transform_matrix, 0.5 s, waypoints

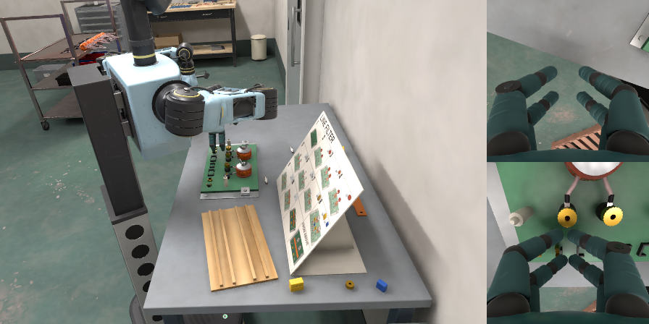R 295 138 47, 0 0 -100, -48 -88 0, 3, tips 19 -12 129, 19 7 128, -19 8 128, -19 -8 128. L 299 402 149, 0 0 -100, -16 -99 0, 25, tips 19 20 131, 19 -20 131, -19 -20 131, -19 20 131. Base. Camera -151 -980 713, 38 76 -53, 88 -47 -6
right matrix: 0.877 -0.481 0.000 0.295 -0.481 -0.877 -0.005 0.138 0.002 0.004 -1.000 0.047; gripper: 0.003; thumb: 0.019 -0.012 0.129; index: 0.019 0.007 0.128; middle: -0.019 0.008 0.128; ring: -0.019 -0.008 0.128
left matrix: 0.987 -0.159 -0.005 0.299 -0.159 -0.987 0.001 0.402 -0.005 0.000 -1.000 0.149; gripper: 0.025; thumb: 0.019 0.020 0.131; index: 0.019 -0.020 0.131; middle: -0.019 -0.020 0.131; ring: -0.019 0.020 0.131
base: 0.000 0.000 0.000

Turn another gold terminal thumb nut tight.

right matrix: 0.877 -0.481 -0.001 0.326 -0.481 -0.877 -0.005 0.115 0.002 0.005 -1.000 0.047; gripper: 0.014; thumb: 0.019 -0.015 0.131; index: 0.019 0.016 0.132; middle: -0.019 0.016 0.131; ring: -0.019 -0.016 0.131
left matrix: 0.987 -0.159 -0.004 0.299 -0.159 -0.987 0.002 0.403 -0.005 -0.001 -1.000 0.149; middle: -0.019 -0.020 0.130
